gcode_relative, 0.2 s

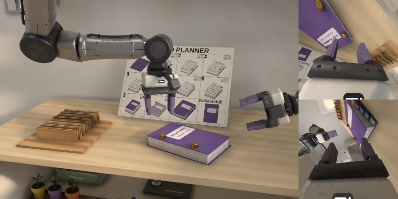R 114 -280 873, 44 84 -33, -15 -29 -95, 66. L 175 -30 897, 0 0 -100, 11 99 0, 54. Base. Camera -636 216 1184, 92 -25 -29, -26 -96 -1

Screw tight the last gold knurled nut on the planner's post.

T1 G91 G1 X-0.6 Y0.2 Z-0.1 A0.0 B0.0 C0.0 S94.0
T2 G91 G1 X-5.6 Y4.5 Z13.0 A-0.3 B0.1 C18.7 S93.5
